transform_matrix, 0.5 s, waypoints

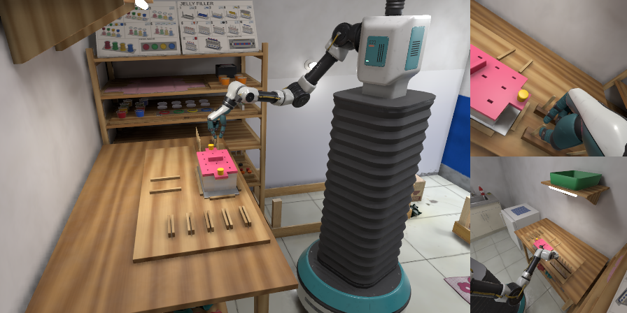R 516 -449 138, 6 12 -99, 91 -42 0, 2, tips 15 34 125, 16 58 126, 6 44 74, -10 41 66, -21 39 59. Base. Camera 1268 723 630, -54 -74 -39, -81 59 -2
matrix: 0.412 0.910 0.056 0.516 0.901 -0.416 0.124 -0.449 0.136 -0.001 -0.991 0.138; gripper: 0.002; thumb: 0.015 0.034 0.125; index: 0.016 0.058 0.126; middle: 0.006 0.044 0.074; ring: -0.010 0.041 0.066; little: -0.021 0.039 0.059
base: 0.000 0.000 0.000

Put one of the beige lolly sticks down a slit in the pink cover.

matrix: 0.411 0.910 0.057 0.517 0.901 -0.415 0.123 -0.451 0.136 0.001 -0.991 0.119; gripper: 0.000; thumb: 0.015 0.042 0.124; index: 0.017 0.049 0.125; middle: 0.006 0.044 0.075
